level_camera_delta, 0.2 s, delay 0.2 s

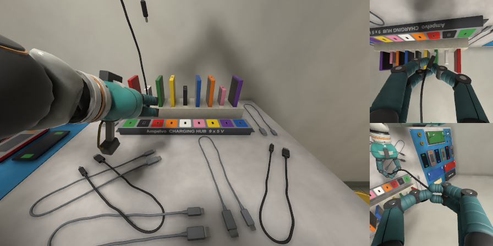R -118 -169 313, -65 76 0, -74 -63 23, 0, tips 0 -7 130, 12 3 130, -12 4 130. L -97 132 283, 16 47 87, -98 -4 20, 0, tips 0 5 142, 12 -10 146, -12 -3 144. Base. Head 0 33. Camera 260, 0 54 84, 100 0 0

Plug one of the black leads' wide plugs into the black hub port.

R500500500t500508495i500496497m500494496 L500500500500500500503t500505501i500496501m500495500 E500500
